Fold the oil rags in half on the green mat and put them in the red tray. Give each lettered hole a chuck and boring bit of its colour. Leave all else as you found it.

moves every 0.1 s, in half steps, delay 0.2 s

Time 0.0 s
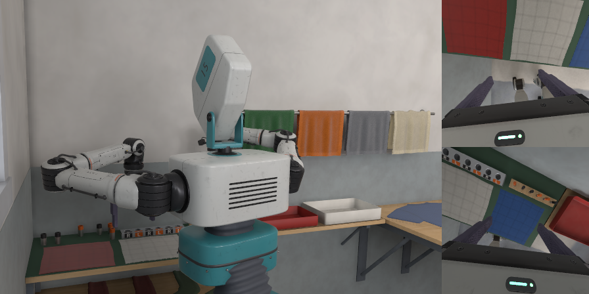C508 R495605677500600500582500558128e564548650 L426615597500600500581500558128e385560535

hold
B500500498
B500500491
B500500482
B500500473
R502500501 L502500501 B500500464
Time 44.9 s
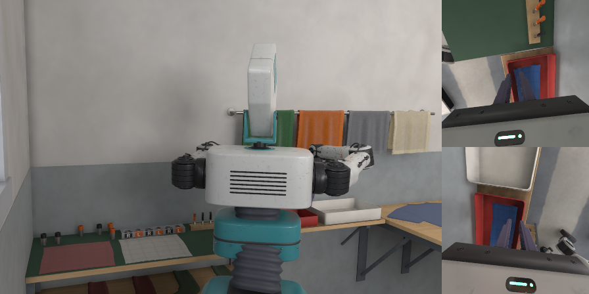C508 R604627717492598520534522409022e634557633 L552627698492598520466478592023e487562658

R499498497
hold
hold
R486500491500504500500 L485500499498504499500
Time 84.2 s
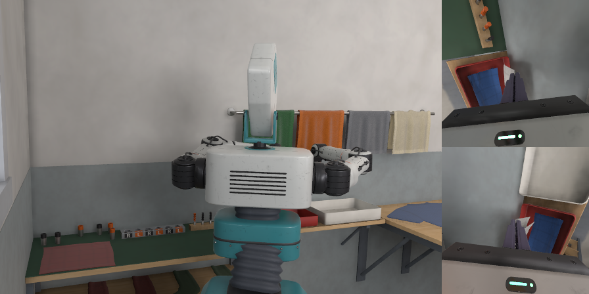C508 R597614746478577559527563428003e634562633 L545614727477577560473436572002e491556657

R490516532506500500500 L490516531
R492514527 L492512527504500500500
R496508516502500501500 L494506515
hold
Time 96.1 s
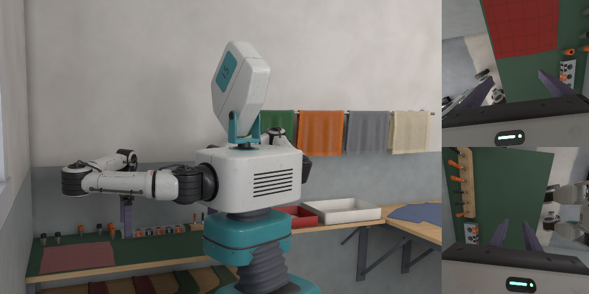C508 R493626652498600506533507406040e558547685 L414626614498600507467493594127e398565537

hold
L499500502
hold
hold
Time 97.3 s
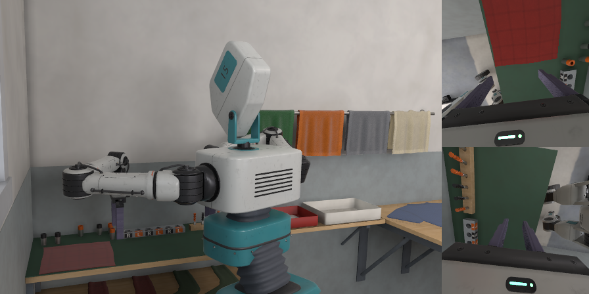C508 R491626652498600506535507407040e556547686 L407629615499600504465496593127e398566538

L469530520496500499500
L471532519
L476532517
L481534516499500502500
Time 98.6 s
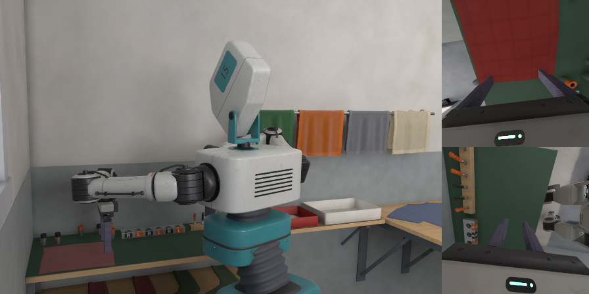C508 R491626652498600506535507407040e556547686 L393646624500600500465500594127e400573549

L509516504501500498500
L507520503
L506520502
L504518501
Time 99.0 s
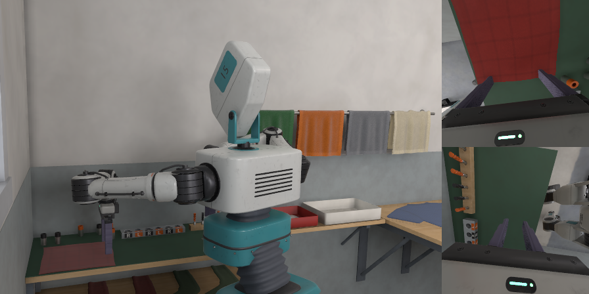C508 R491626652498600506535507407040e556547686 L394648624500600500465500594127e400574550

L502518501
L502516501
hold
hold
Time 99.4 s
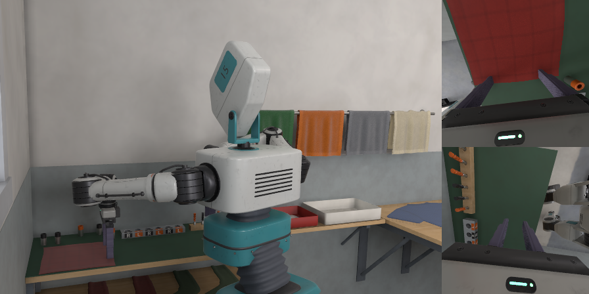C508 R491626652498600506535507407040e556547686 L395653625500600500465500594127e401576550

L506504502
L513504505
L521502508
L522502509
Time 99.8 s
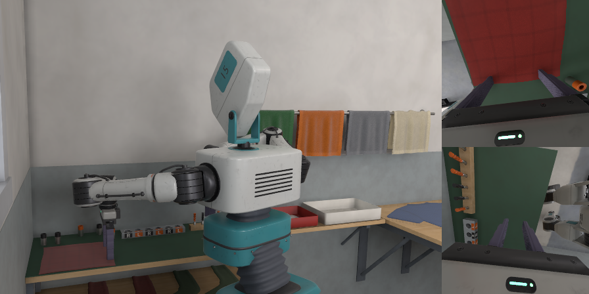C508 R491626652498600506535507407040e556547686 L395653625500600500465500593127e401576550

L522504509
L524504509
L527502508
L529502509
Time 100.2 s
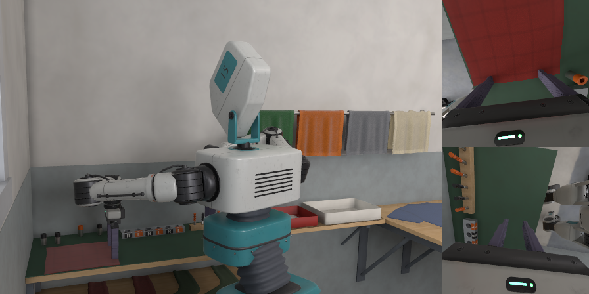C508 R491626652498600506535507407040e556547686 L400653627500600500465500594127e401576552

L528504511
L530502511
L532502510
L532502510
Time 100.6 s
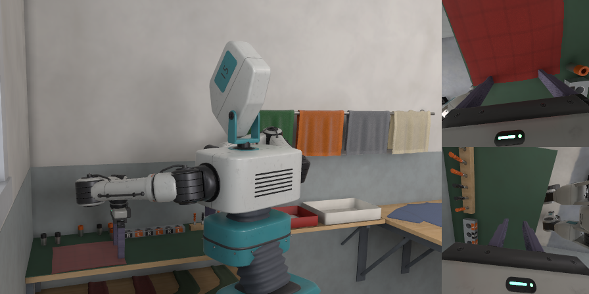C508 R491626652498600506535507407040e556547686 L405653629500600500465500594127e402576554

L532502512
L534502513
L534502513
L534502513
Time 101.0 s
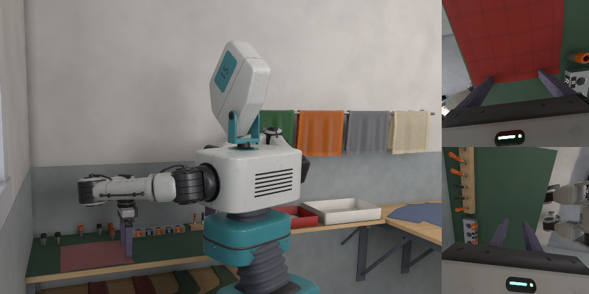C508 R491626652498600506535507407040e556547686 L411653631500600500465500594127e403577557

L534502513
L534502513
L534502513
L534502511e507496520
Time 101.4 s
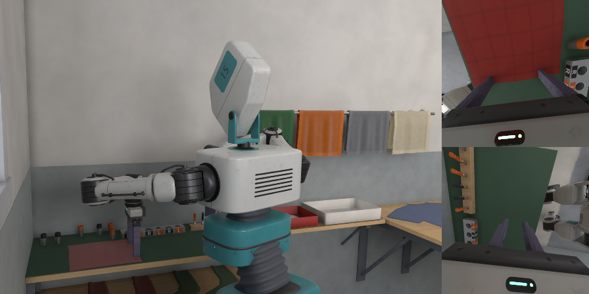C508 R491626652498600506535507407040e556547686 L418653634500600500465500594127e404577560

L534502511
L534502513
L530502511
L530502511
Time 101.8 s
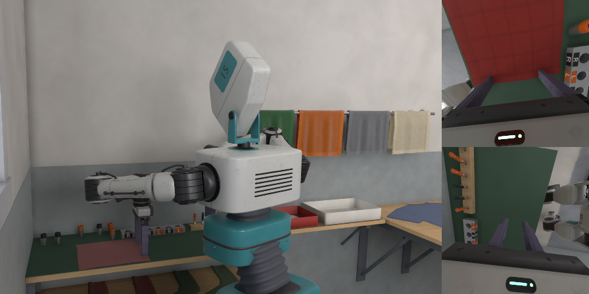C508 R491626652498600506535507407040e556547686 L425653636500600500465500594127e405577564

L530502511
L530502511
L528502511
L527502508
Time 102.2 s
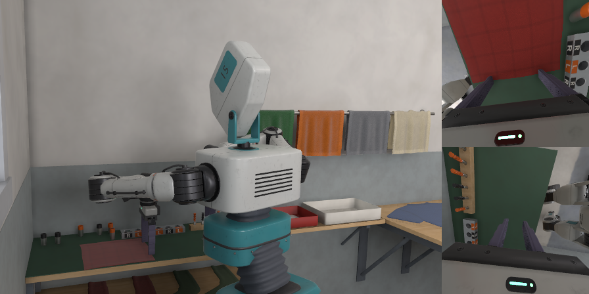C508 R491626652498600506535507407040e556547686 L432653639500600500465500594127e407577568

L527502508
L524502509
L522502509
L521502508
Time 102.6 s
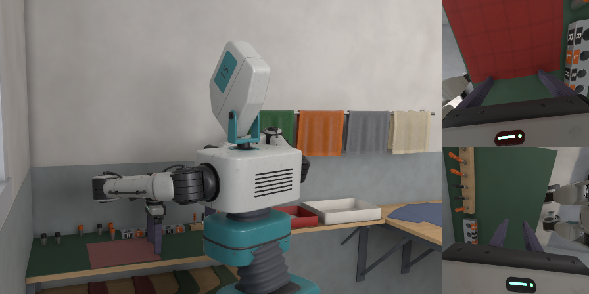C508 R491626652498600506535507407040e556547686 L437653641500600500465500594127e409578571

L519502507
L517502506
hold
L504502501
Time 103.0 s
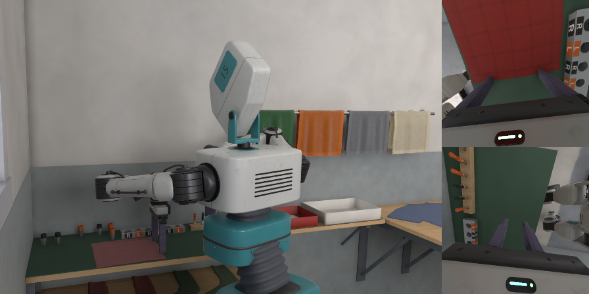C508 R491626652498600506535507407040e556547686 L440653642500600500465500594127e411578574

hold
hold
L500486500
R497502501 L501470498500498500495
L494470498500498500496
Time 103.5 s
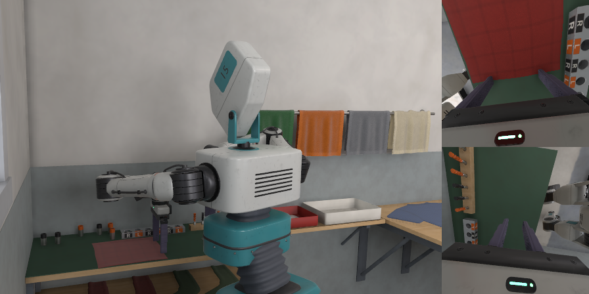C508 R491626652498600506535507407040e556547686 L442653643500600500465500594127e411578574

R496504500 L491478496500500500486
R490506498 L483484494
R484506498497500501500 L474488490500500500479
R475506499 L463490484
